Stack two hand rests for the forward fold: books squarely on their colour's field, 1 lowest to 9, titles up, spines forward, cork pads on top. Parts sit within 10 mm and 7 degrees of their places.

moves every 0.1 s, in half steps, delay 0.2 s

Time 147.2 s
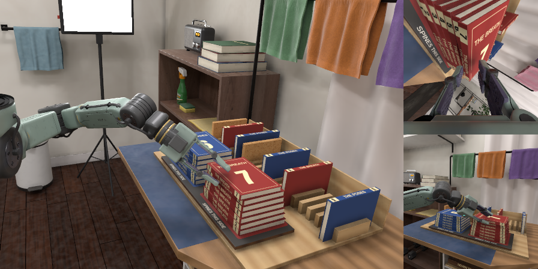C521 R516595432582551476557422527033e395590496

R498484501500498500500
R493476511493490502500
R499468527486482505500
R510470542483474508500e503480503
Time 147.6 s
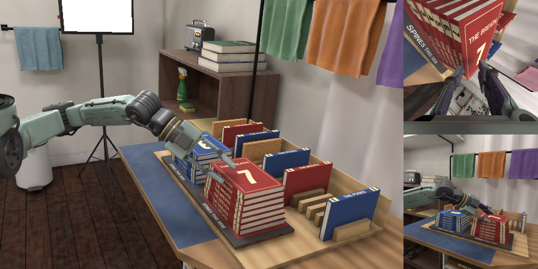C521 R518592433582552477557423529033e396587496

R517474554481470509486e508478502
R523478560480468507500e510484501
R527482563480468507500e515486500
R527484563481468508500e516486500
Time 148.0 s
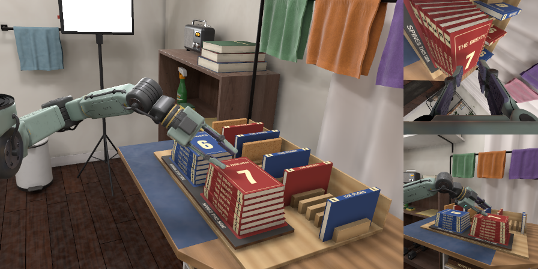C521 R520586443583554486553431549031e398584497

R525486560482468506500e515482500
R523488560482468506500e515482500
R523488560482468506500e519484499
R523490556482470506500
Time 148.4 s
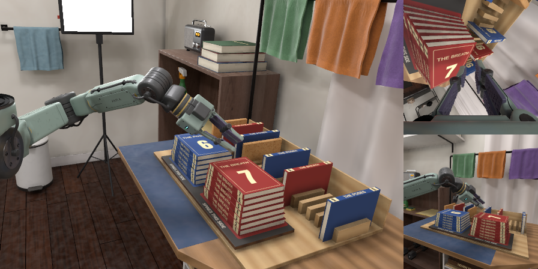C521 R526583457582557497542443570019e401580497

R519490555482470506500
R519494555481470508500
R517496552483470508500
R519500553484470506500
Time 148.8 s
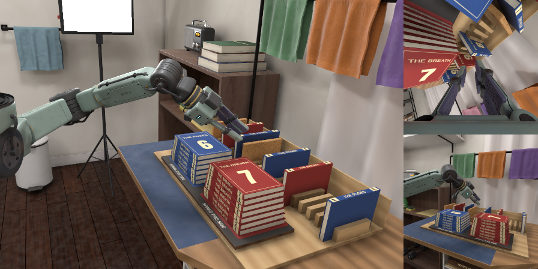C521 R531581469579561507527456585019e406577496

R517502552482470506500
R519506555481468508500
R520508557481468508500
R522512559482468506500e524484494
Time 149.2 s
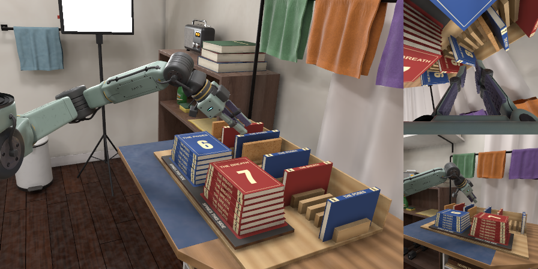C521 R534581480573567515509469595019e411575495

R521514561482468506500
R521514563480468507500
R521516563480468507500
R522518559481466508500
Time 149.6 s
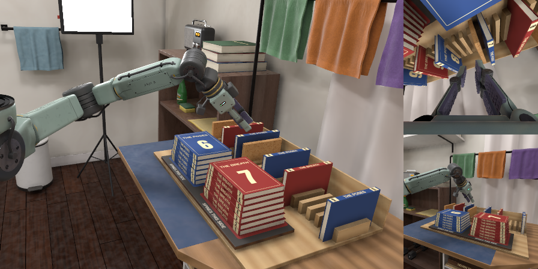C521 R539584493564573521487483598019e418573494

R519518555481466508500
R515514543484472504500
R510512532489478503500
R508510519493486502500
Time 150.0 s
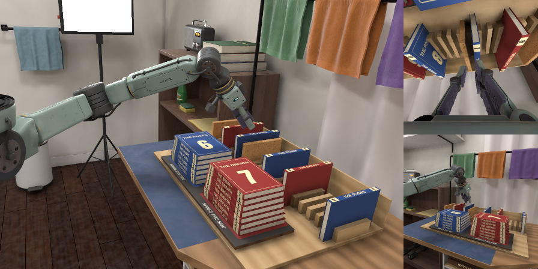C521 R543588506554580524464497593019e426571491

R506510508
hold
R502502501
hold
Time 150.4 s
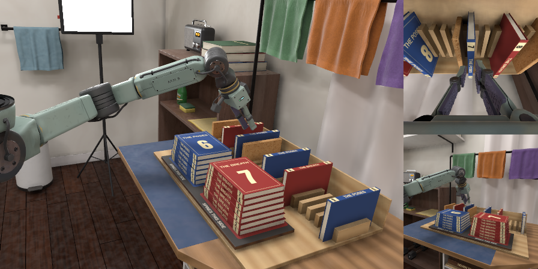C521 R545590510551582525456500590019e429572490

hold
R506510502
R513522506e507502498
R524538511
R529544514
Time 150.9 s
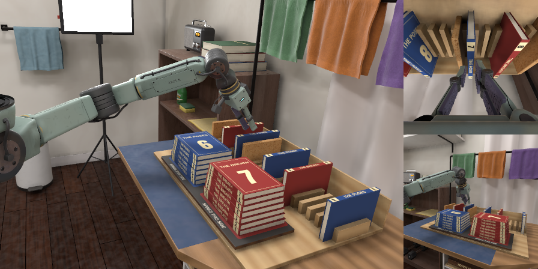C521 R546591510551582525456500590019e430572490

R524538511
R514524508
R505508503
hold
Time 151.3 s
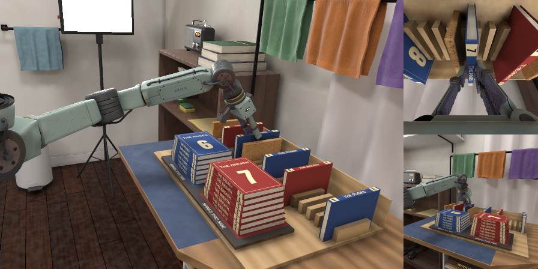C521 R551600512551582525456500590019e434575488

hold
R500500500500500500488
hold
hold
hold
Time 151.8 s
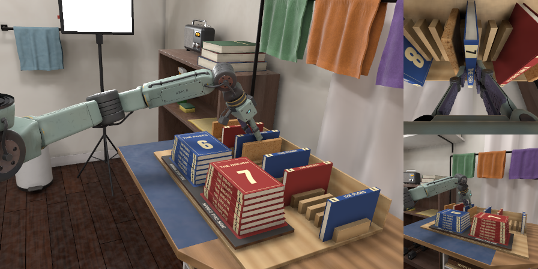C521 R552600513551582525456500590017e434575488

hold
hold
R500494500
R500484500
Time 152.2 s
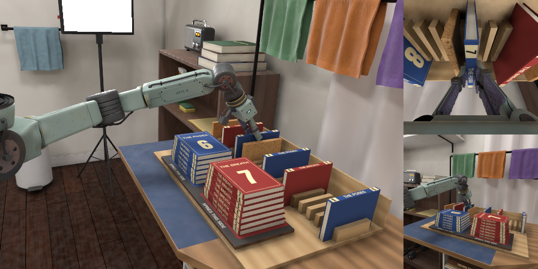C521 R552600513551582525456500590015e434575488

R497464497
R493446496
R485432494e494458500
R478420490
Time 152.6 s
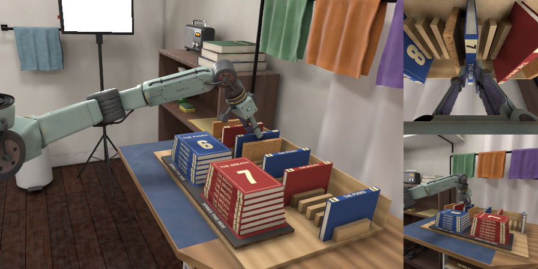C521 R551595512552582525456500590016e434572488

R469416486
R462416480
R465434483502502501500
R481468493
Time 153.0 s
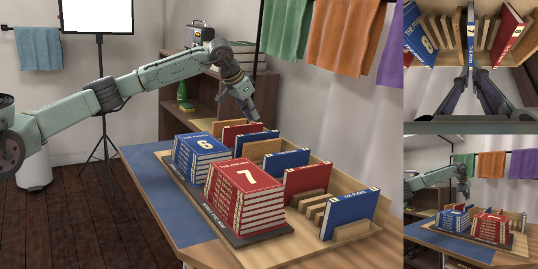C521 R546578510552582525456500590004e431563488

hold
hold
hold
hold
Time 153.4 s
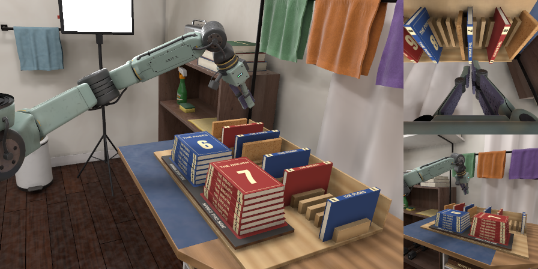C521 R542571508552582525457499590004e430561488

R504522501500500500515
R505548503
R509562504
R509562504
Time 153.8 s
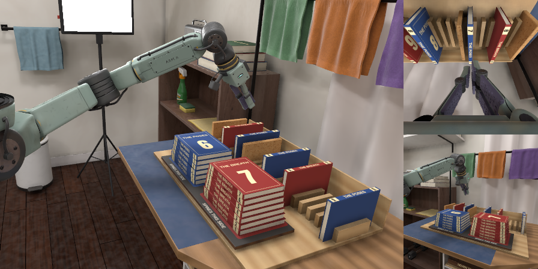C521 R543575508552582525457499590005e429564489

R507554504498498499500e493530504
R505542503e497518503
R505528503500500500500
R506516502
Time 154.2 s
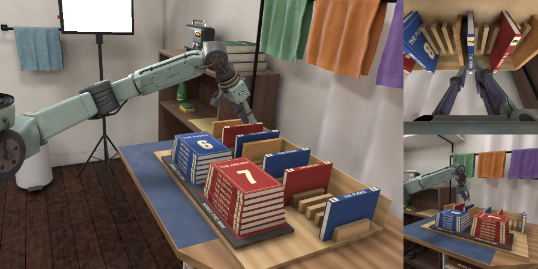C521 R544587509552582525456500590019e429571490

R504506501
hold
hold
hold
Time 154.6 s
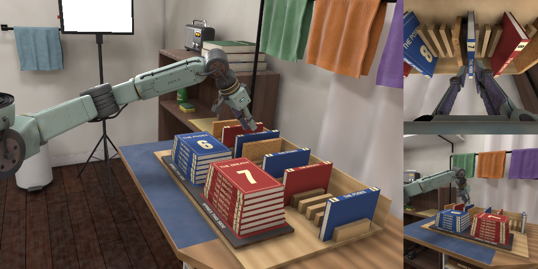C521 R545590509552582525457500590019e429572490

R505508503
R513520507
R522538512
R527546513
R524538511
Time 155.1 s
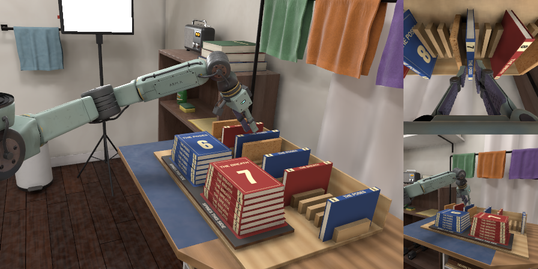C521 R548594511552582525457500590019e431574489

R514522508
R505510503
R502504501
hold
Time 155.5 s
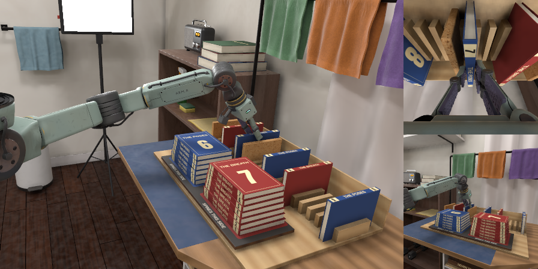C521 R551600513552582525457500590019e434576488

R500500500500500500488
hold
hold
hold
hold
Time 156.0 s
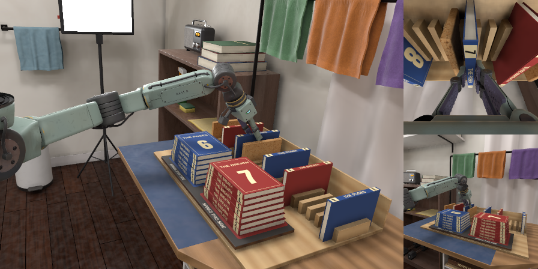C521 R552600513552582525457500590015e434576488

hold
R500496500
R500488500
R499474498
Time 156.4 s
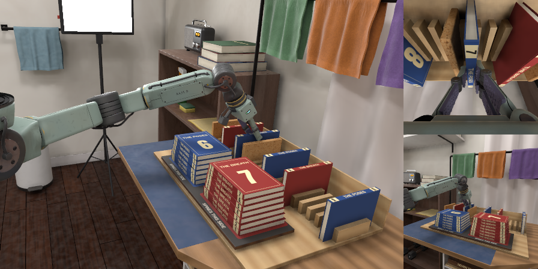C521 R552600513552582525457500590015e434576488

R495454497e498472499
R491436496e496464499
R481424493e494460500
R474416487e489458501
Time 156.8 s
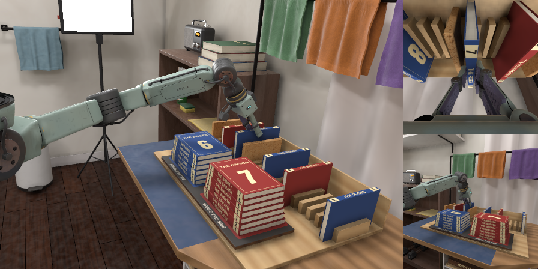C521 R551593512552582525457500590015e434571488

R463412482e478456505
R458416479e474460505
R456426480505506497500e468470510
R459442483509514496500e463482513
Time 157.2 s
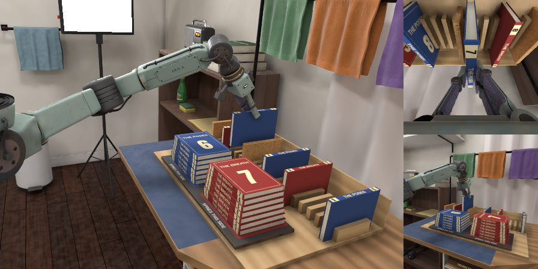C521 R544575509552582525457500590015e430562488

R462460486514520495500e459492516
R466470489516524494500
R470480490519526492500
R471488492520530493500
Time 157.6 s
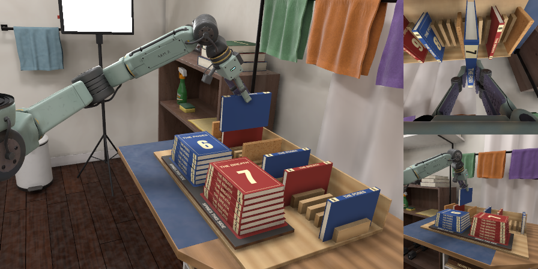C521 R536564506557578526467493594015e421560492

R471496492522532494500
R471500492520530493500
R473504493520530493500e447532513
R473508493523532492500e447532511
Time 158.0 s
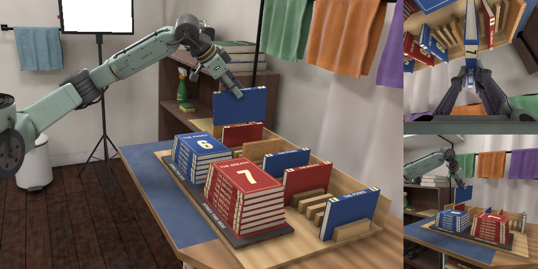C521 R529562504566571524487479597015e410566495

R471510492520530493500
R469512492520530493500
R469512492520530493500
R469514492520528493500
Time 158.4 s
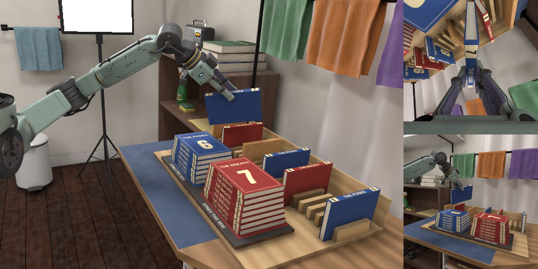C521 R523564502575563519507464593015e399574497

R467516491520528493500
R466518489520530493500
R464520488521530491500e452546494
R464520488521530491500
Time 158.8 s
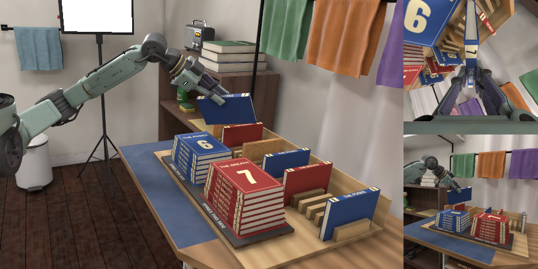C521 R516567500582557511524449582015e390584497

R462520488523532492500
R462522488523532492500
R462522488522532494500
R462524488522532494500
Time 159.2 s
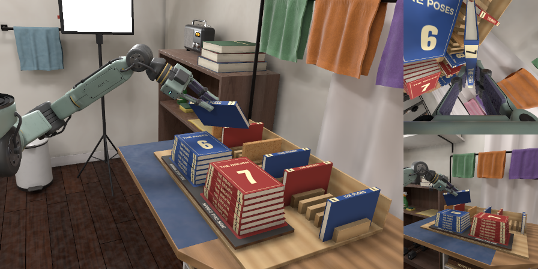C521 R508572498587550500538434565015e381595494

R464522488523532492500
R468522489521530491500
R472520490520526493500e483530485
R475516491518524494500e487522488
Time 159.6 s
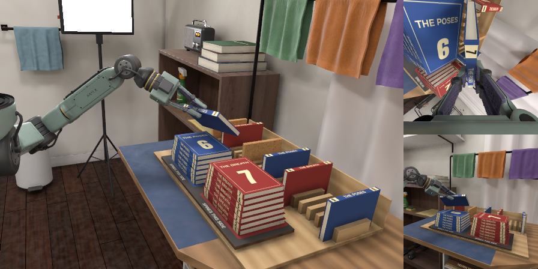C521 R500577495588546488546423543015e375605490

R483512495514520495500e494516492
R488510497509514496500
R494510498
R498512499
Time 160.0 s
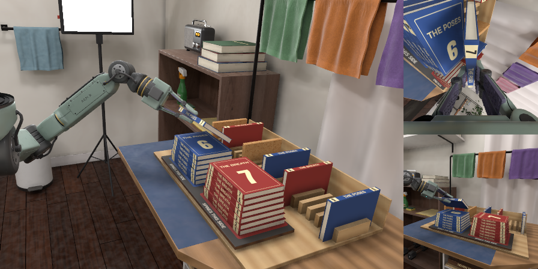C521 R496580493587545479549417526015e373609488

R501510498
hold
hold
hold
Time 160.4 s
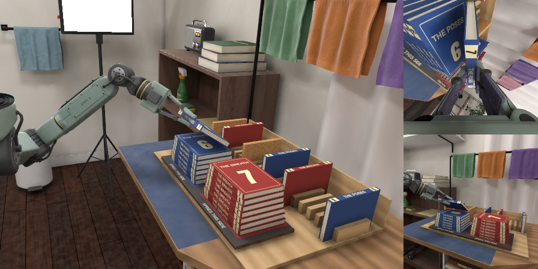C521 R495583493587545478549416524015e373611487

R502514501
R502526501500502500518
R502520501
R500506500501500498500
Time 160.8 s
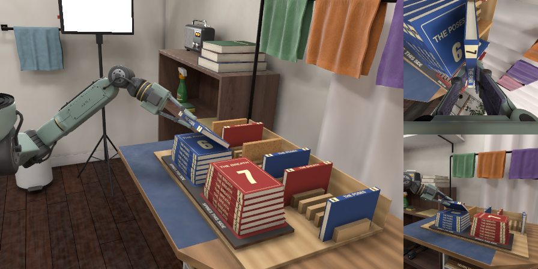C521 R496585493587545478549416524015e373613487

hold
hold
hold
R498500501499500502500
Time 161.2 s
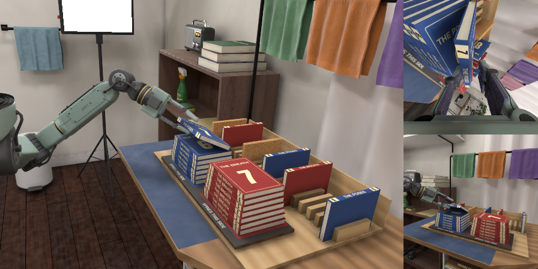C521 R496586493587544478549416524033e373614486

R494512498498500506500
R489522495496500509500
R484530492493500513500e486498498
R482532491493500513500e482498497
R476528489
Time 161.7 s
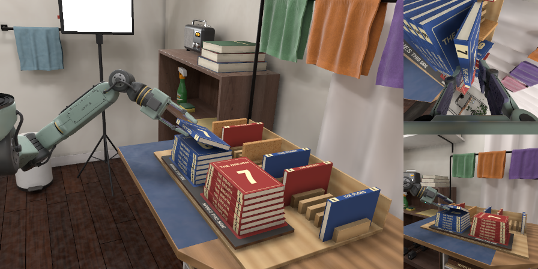C521 R494589492585548477553419525033e372614486

R474520487
R479512484
R492506483
R514500495499500502500
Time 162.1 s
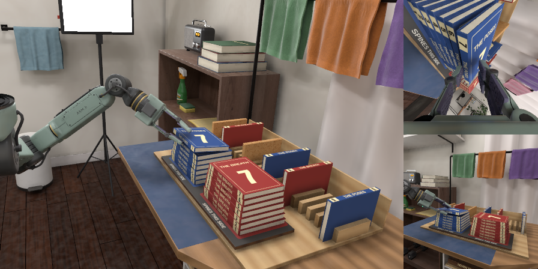C521 R489595490583551476556422527033e368617483

R529492508
R517486505
R498484499
R493478502493494502500
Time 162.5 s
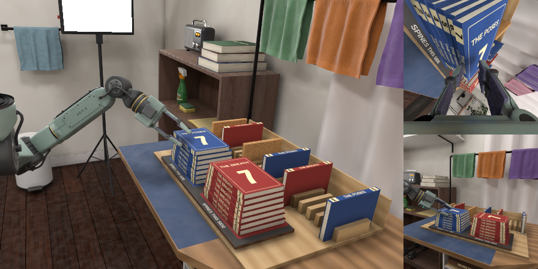C521 R492594489582551476557422528033e371615485

R499472510486486505500e497470512
R510468517481478508500
R519470524481474509490
R527472530479472509500
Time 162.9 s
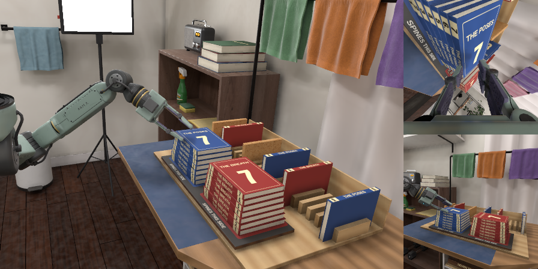C521 R491589490582552478557426536033e370609487

R535474532479470509500
R538478537479466509500
R538482535481468509500e524452519
R540484535481468509500e526450517
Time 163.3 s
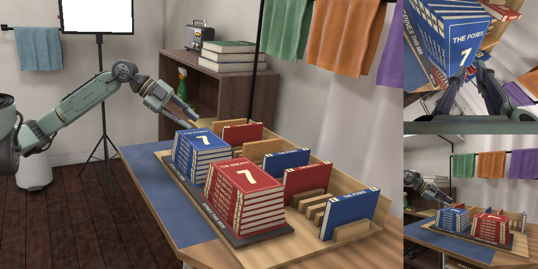C521 R498583497582555487551438559023e375600492

R540488535481466508500
R538492535481466508500
R538496535481466509500
R537498533483466510500
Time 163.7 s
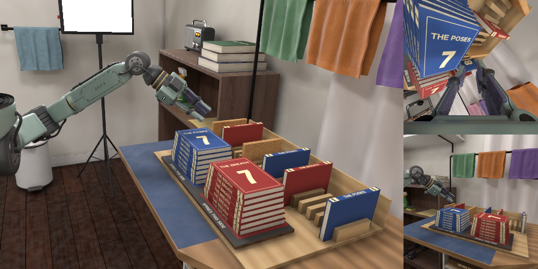C521 R506580505580560499538451579023e383590495

R539500533483466508500
R537504533481466508500e540466504
R536508534481466508500e543468503
R536510534481466508500e545470502
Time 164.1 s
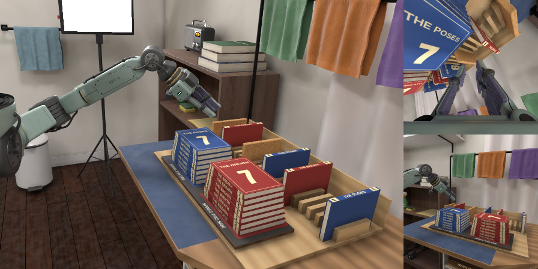C521 R515580512575566509519465592023e392583497

R537514533481466508500e546470500
R537514533481468508500
R536518534481468508500
R536520534481466508500
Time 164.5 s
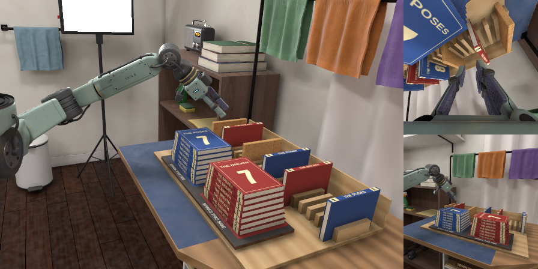C521 R523582520567572517497480598023e402576497

R534518530484466506500
R530518527484466506500
R525518523486468507500
R518514517489474503500
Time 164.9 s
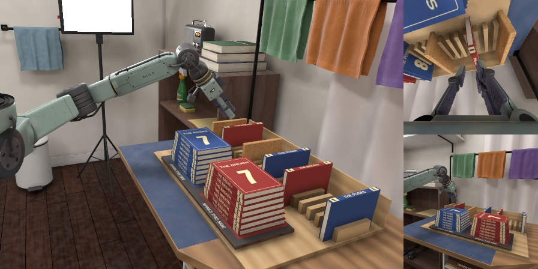C521 R530587527558578522473493596023e415573495

R513508512493480502500
R508508508496488501500
R508510502
R503508503
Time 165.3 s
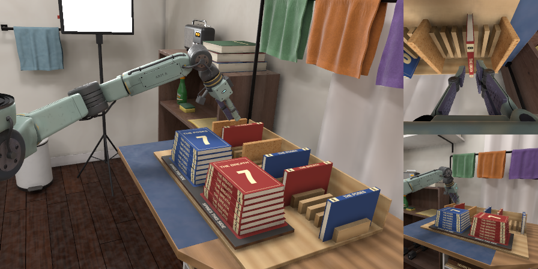C521 R534589530552582525457500590023e421571493

hold
hold
hold
R507510504
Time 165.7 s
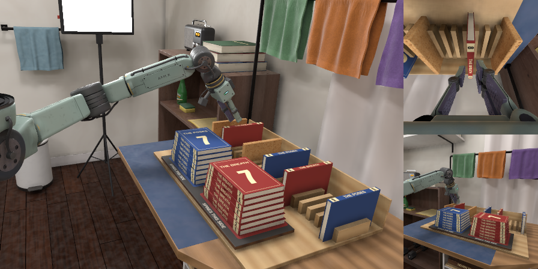C521 R535591530552582525456500590023e421572493

R514522508
R524538511e518506494
R530546512
R524536511
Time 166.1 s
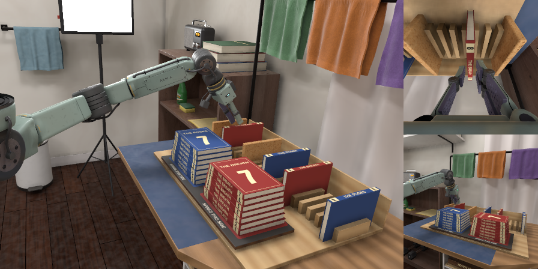C521 R538595532552582525456500590023e424573492

R515522506
R505508503
hold
hold
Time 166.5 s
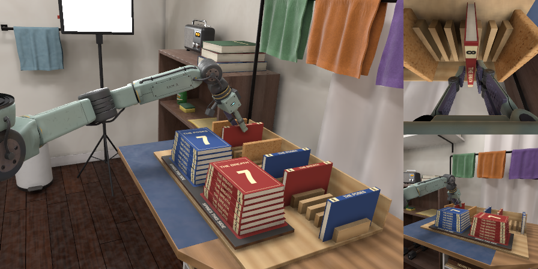C521 R542601534552582525456500590023e427575491

R500500500500500500484
hold
hold
hold
hold
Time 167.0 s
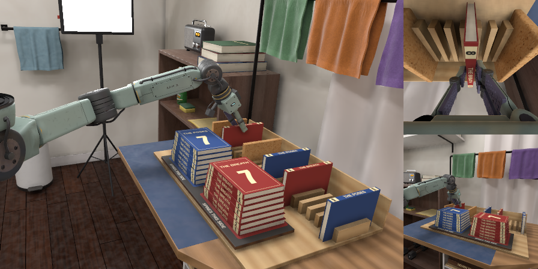C521 R542601534552582525456500590015e427575491

hold
R500498500
R500488500
R498474499
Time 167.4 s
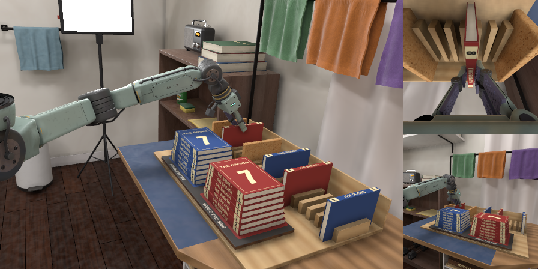C521 R542601534552582525456500590015e427575491

R495454497
R489436495
R482424491
R474416489e483456502
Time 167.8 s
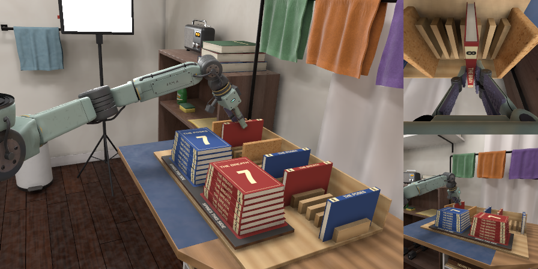C521 R541594533552582525456500590015e427571490

R463414484e472454505
R458412479502502501500e470458504
R466422472505506497500e467470506
R480436468510512494500e469482506
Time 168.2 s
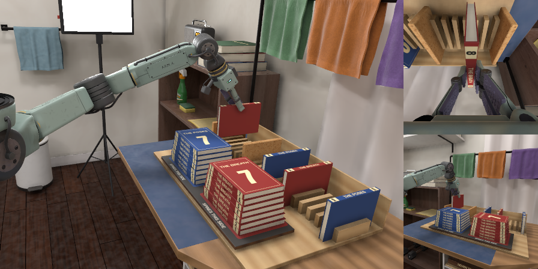C521 R534576530552582525456500590015e423562491

R487452462514518493500e467492508
R491464454517524492500e466502510
R495476449519528492500e468510510
R498486444520528493500e473514509
